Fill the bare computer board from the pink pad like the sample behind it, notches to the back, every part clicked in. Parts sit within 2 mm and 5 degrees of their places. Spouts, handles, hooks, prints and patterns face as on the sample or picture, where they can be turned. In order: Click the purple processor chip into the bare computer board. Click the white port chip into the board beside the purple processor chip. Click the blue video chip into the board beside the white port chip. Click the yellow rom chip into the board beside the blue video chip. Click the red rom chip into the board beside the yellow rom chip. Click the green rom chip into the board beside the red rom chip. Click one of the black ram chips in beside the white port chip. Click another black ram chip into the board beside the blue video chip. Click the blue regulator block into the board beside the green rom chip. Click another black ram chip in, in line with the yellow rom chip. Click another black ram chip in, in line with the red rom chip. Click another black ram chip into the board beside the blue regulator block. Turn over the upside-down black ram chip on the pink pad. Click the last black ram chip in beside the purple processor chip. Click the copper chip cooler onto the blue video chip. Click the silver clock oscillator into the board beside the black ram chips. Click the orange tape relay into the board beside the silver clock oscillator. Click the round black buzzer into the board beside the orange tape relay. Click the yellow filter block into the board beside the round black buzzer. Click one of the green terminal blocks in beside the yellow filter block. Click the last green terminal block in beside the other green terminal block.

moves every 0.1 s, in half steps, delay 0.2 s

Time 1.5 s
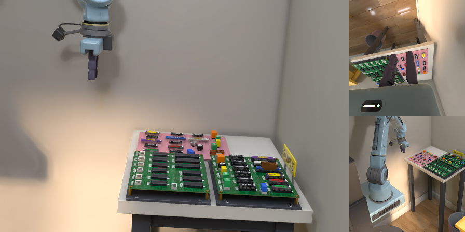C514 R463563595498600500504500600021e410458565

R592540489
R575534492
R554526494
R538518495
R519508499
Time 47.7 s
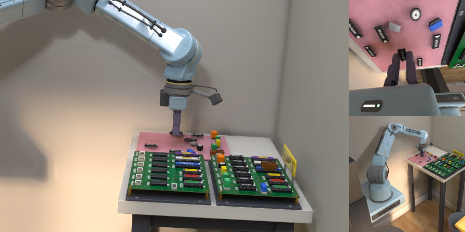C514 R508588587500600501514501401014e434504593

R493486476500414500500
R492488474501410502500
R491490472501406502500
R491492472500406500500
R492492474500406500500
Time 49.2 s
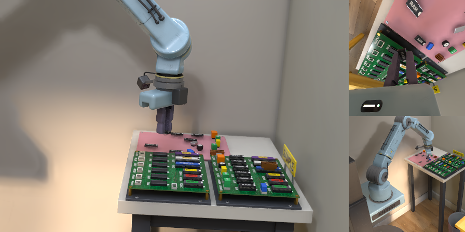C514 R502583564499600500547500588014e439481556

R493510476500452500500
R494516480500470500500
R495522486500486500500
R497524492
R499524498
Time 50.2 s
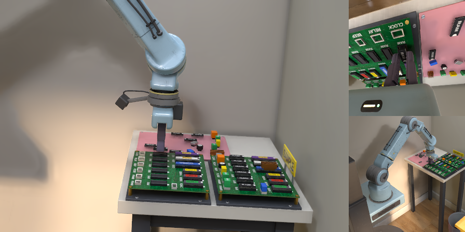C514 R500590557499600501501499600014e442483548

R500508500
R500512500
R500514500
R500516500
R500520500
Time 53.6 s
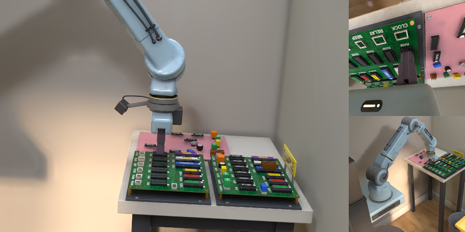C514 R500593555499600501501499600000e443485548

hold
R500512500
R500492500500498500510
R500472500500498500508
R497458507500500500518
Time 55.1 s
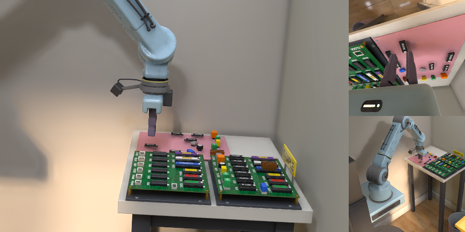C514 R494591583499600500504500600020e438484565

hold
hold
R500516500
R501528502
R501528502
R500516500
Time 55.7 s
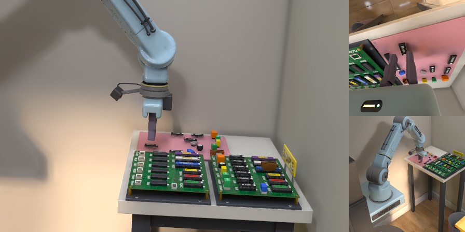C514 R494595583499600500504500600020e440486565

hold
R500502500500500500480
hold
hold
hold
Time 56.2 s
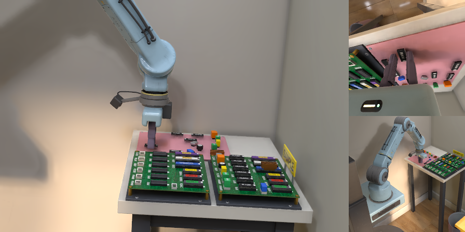C514 R494597583499600500504500600015e441487565

hold
hold
R500486500
R501470497
R503452476
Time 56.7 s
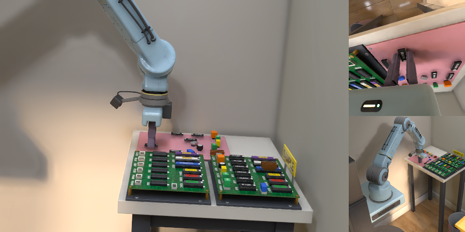C514 R494596583499600500504500600014e440487565

R507442451
R512450419500498500500
R514470400500496500500
R515488392
R514502398500498500500
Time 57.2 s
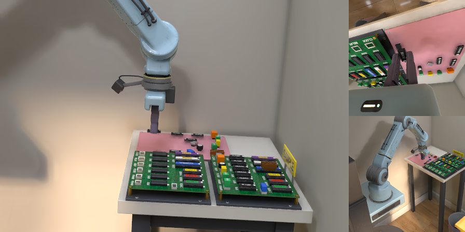C514 R496584570499600500503500600014e437479554

R511518422
R509528443500498500500
R505530475
R502528492
R500516500
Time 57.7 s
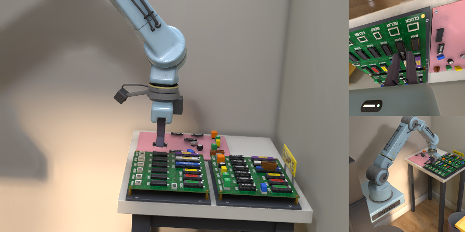C514 R500588548499600501500499600014e441481543

hold
hold
R499506503
R499512503
R500514500
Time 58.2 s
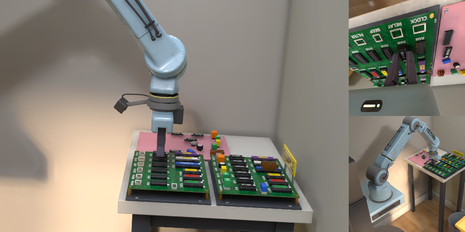C514 R500591548499600501501499600014e442483543

R500512500
R500514500
R500520500
R500526500
R500530500
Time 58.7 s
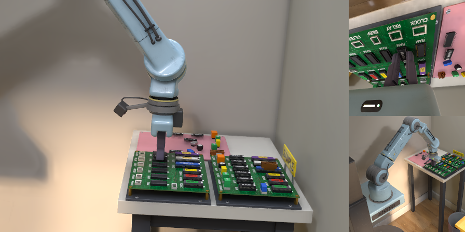C514 R500592548499600500501500600014e443484543

hold
hold
hold
R500516500
R500506500
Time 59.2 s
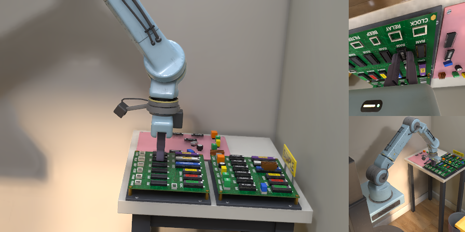C514 R500593548499600500501500600014e443484543

R500504500
R500502500500500500510
R500502500500500500504
hold
hold
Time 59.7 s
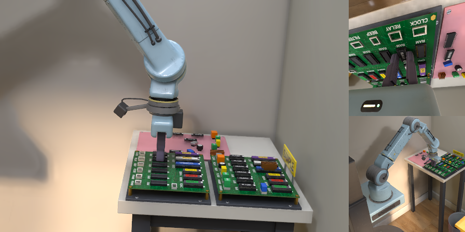C514 R500593549499600500501500600018e443484543

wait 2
R500486500
R501468504
R511452529
R524454559
R532476585
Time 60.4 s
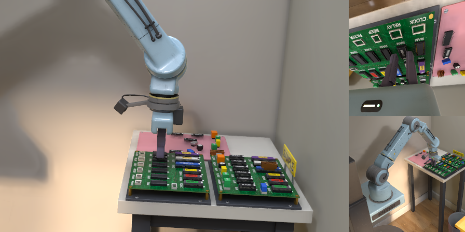C514 R501587551499600500501500600018e441481545

R536500594500500500503
R531524583
R523536562
R512536528
R504530509
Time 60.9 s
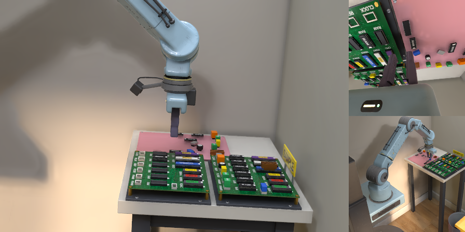C514 R508587571499600500500500600021e444489557

R500518500
R500506500
hold
hold
R500514500
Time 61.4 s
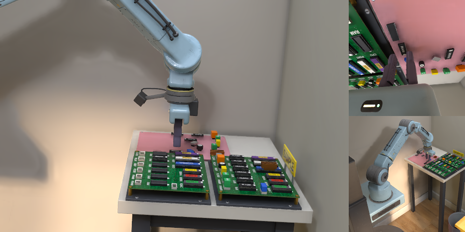C514 R509592574499600500501500600021e446492558

R498526501
R498526501
R500516500
hold
R500502500500500500479
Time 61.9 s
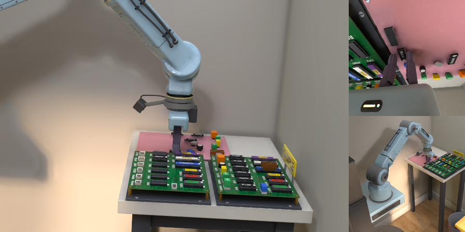C514 R509596574499600500501500600021e447495559

R500500500
hold
hold
hold
hold
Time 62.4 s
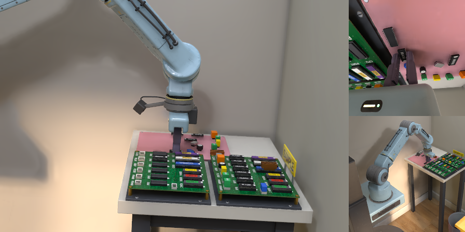C514 R509597574499600500501500600014e447495559

R500486500
R499468496
R494450477
R487444453
R478454423
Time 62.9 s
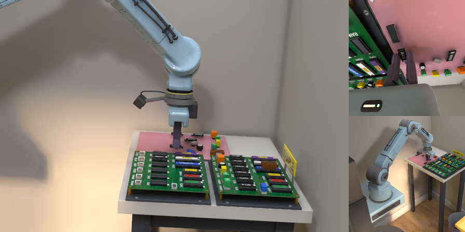C514 R508589571499600500501500600014e445491557

R472468400
R470486394
R472500400
R479518424
R485528447
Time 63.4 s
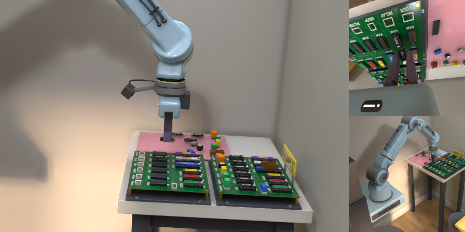C514 R502583547499600501501499600014e440480542

R491532472
R499526491
R500516500
hold
hold
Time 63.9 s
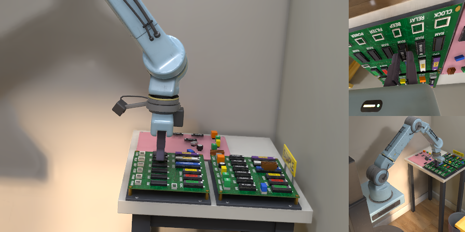C514 R500590539499600501500499600014e442482538

hold
R500506500
R500512500
R500514500
R500514500
R500512500
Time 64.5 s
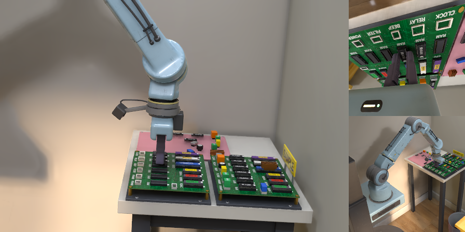C514 R500592540499600501501499600014e443483538

R500518500
R500524500
R500528500
hold
R500526500
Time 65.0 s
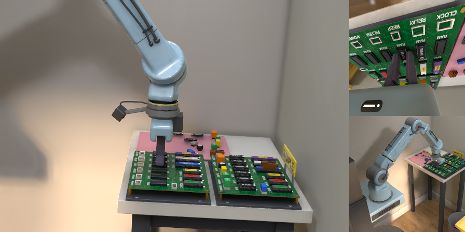C514 R500593540500600500501500600014e443484538

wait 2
R500514500
R500504500
R500502500
R500502500501500502510
R500502500501500502504
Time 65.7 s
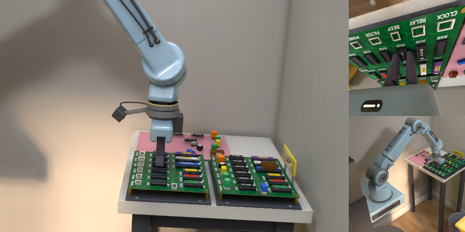C514 R500593540500600500501500600014e443484538

hold
hold
hold
hold
R500486500
R501470502
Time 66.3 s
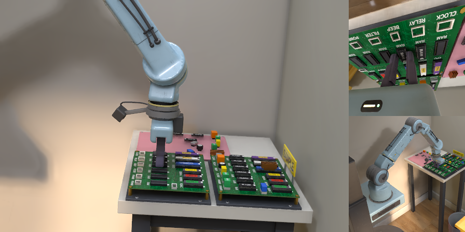C514 R500593540499600501501499600018e443484538

R509456516499496496500
R519454538499492488500
R528466561500488476500
R535480578502482464508
R538494583504478461500
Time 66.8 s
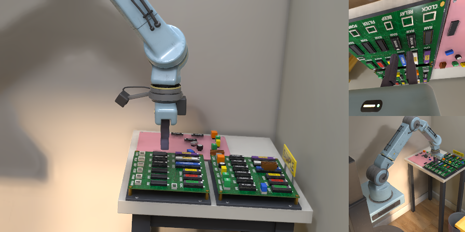C514 R504583550512599501493499600018e439478542

R541502584506476459500
R540512582508476458500
R536522577509478460500
R528534561509482467500
R519540541507486475500
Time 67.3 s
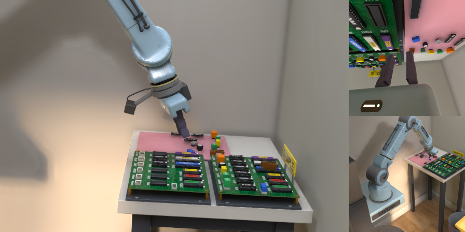C514 R514585570543589513473499596026e439479549

R509538520504492485500
R503528505
R500514500
hold
hold
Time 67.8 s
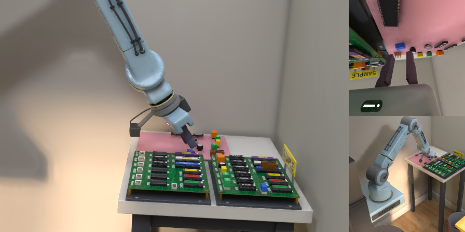C514 R516593575553583519467500594026e443485550

hold
R500512500
R500522500
R500520500
R500512500
R500506500
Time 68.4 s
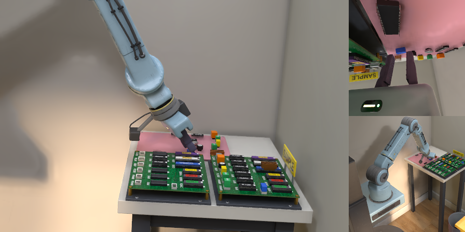C514 R516596575552583519467499594026e444487550

R500504500500500500474
hold
hold
hold
hold
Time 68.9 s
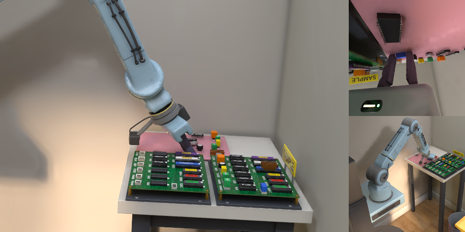C514 R516597575553583519467499594019e445488550

hold
hold
hold
R500484500
R501470497
R499464491499504503500
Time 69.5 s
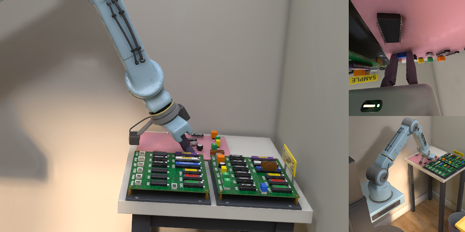C514 R516594575553583519467499594018e444487550

R499468484499512506500
R496470473498520508500
R494476467497530514500
R494482463496540519500
R495486462499550523500
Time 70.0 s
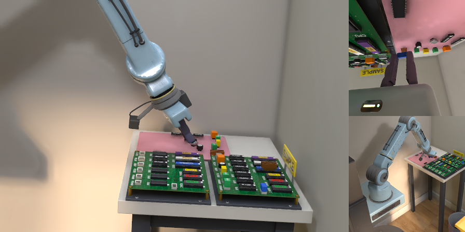C514 R515587570549587510482499598018e439481553

R496488459501560526500
R496490459504568531500
R494490460508572533500
R493494459512572531500
R493494459518574529500
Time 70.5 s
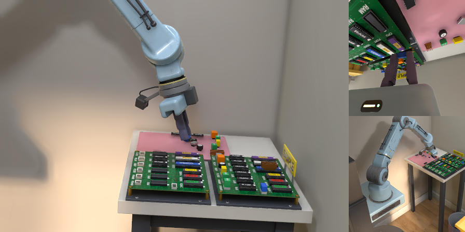C514 R514583558521597491545499589018e438484565

R495496457523574526500
R495496457525572522500
R495496457528574519500
R493496459532572514500
R494498456534572510500
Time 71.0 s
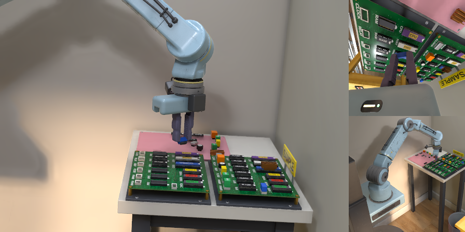C514 R512582548498600505589500545018e445490557

R493498459532572504500
R495498457533572502500
R494498456534574496500
R494498456532572490500
R493498459530572487500
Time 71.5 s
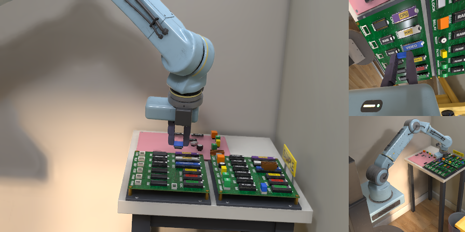C514 R511581536508593536597501477018e445487541

R493500459527570483500
R494500463523564481500
R494500467518558480500
R496500469515552483500
R497500471512548482500
